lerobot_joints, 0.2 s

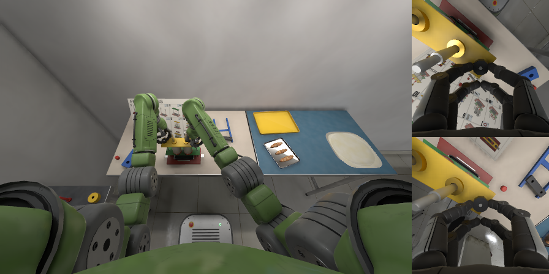R joints -30 2 79 19 44 -125 128, 504 44 1040, 0 -1 -100, 58 -81 1, 23, tips 18 -19 146, 18 20 146, -18 7 142, -18 -7 142. L joints 5 -6 73 41 127 139 67, 532 239 1039, -1 0 -100, -58 81 0, 23, tips 19 20 146, 18 -19 146, -18 -7 143, -18 8 142. Torso joints 843. Base. Camera 106 1 1678, 56 0 -83, -1 -100 0
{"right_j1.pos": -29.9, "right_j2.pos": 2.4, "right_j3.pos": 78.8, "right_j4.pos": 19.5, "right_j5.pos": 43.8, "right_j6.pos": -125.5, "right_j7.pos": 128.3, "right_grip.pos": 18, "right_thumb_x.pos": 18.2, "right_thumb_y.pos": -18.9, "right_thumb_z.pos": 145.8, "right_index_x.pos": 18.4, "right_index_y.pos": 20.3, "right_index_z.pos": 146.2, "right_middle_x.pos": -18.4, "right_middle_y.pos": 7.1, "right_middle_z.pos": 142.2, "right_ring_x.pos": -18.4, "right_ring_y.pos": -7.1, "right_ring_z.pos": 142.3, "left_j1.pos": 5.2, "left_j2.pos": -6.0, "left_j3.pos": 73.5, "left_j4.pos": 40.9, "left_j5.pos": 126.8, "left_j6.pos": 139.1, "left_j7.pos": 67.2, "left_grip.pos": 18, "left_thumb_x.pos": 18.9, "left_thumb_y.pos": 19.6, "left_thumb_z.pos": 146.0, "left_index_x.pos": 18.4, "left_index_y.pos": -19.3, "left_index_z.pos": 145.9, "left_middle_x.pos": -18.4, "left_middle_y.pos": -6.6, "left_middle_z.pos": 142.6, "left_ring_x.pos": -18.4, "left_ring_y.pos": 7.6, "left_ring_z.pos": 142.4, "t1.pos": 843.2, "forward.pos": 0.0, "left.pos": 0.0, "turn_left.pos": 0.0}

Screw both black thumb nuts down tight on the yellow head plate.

{"right_j1.pos": -30.1, "right_j2.pos": 2.4, "right_j3.pos": 78.5, "right_j4.pos": 19.7, "right_j5.pos": 43.8, "right_j6.pos": -125.5, "right_j7.pos": 131.5, "right_grip.pos": 7, "right_thumb_x.pos": 18.2, "right_thumb_y.pos": -16.9, "right_thumb_z.pos": 145.8, "right_index_x.pos": 18.4, "right_index_y.pos": 16.2, "right_index_z.pos": 145.2, "right_middle_x.pos": -18.4, "right_middle_y.pos": 5.8, "right_middle_z.pos": 141.8, "right_ring_x.pos": -18.4, "right_ring_y.pos": -5.8, "right_ring_z.pos": 141.8, "left_j1.pos": 5.1, "left_j2.pos": -6.6, "left_j3.pos": 73.6, "left_j4.pos": 41.3, "left_j5.pos": 127.4, "left_j6.pos": 138.4, "left_j7.pos": 64.8, "left_grip.pos": 7, "left_thumb_x.pos": 18.9, "left_thumb_y.pos": 17.6, "left_thumb_z.pos": 145.0, "left_index_x.pos": 18.4, "left_index_y.pos": -16.3, "left_index_z.pos": 144.9, "left_middle_x.pos": -18.4, "left_middle_y.pos": -5.2, "left_middle_z.pos": 142.1, "left_ring_x.pos": -18.4, "left_ring_y.pos": 6.2, "left_ring_z.pos": 142.0, "t1.pos": 843.9, "forward.pos": -0.1, "left.pos": 0.0, "turn_left.pos": 0.0}
